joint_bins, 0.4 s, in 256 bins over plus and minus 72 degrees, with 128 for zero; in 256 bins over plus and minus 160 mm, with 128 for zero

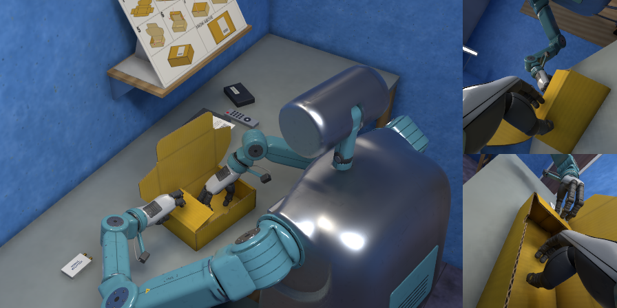R joints 37 21 -42 99 47 -70 -25, 473 -47 869, 10 0 -99, 38 93 4, 34, tips 15 22 124, 22 72 125, 5 71 125. L joints 53 44 -63 83 139 -48 -110, 499 96 934, 29 -60 -74, 19 80 -57, 39, tips 15 -20 125, 21 -74 126, 4 -74 125. Torso joints 333. Base. Camera -431 811 2138, 53 -54 -65, -71 -70 -1

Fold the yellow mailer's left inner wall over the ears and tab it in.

128 128 128 128 128 128 128 88 128 128 128 128 128 128 128 128 128 150 133 95 150 79 162 175 102 128 128 128 128 128 127 128 128 128 128 128 128 128
